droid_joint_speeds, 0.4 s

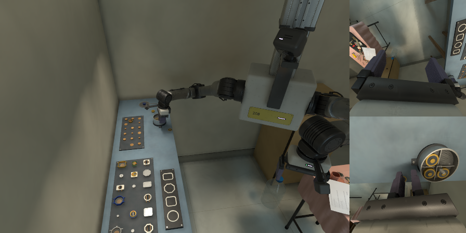R joints -53 32 69 126 60 -103 32, 101 -612 75, 7 -11 -99, -80 -60 1, 18. L joints 117 16 -100 71 -65 97 -125, 580 62 386, 0 0 -100, 0 -100 0, 94. Torso joints 339. Camera 1078 -129 914, -74 -30 -60, -36 93 -1

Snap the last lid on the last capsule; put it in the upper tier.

[-0.08, -0.06, -0.26, 0.18, 0.06, -0.02, 0.19, 0.80, 0.00, 0.00, 0.00, 0.00, 0.00, 0.00, 0.00, 0.00, -0.001]
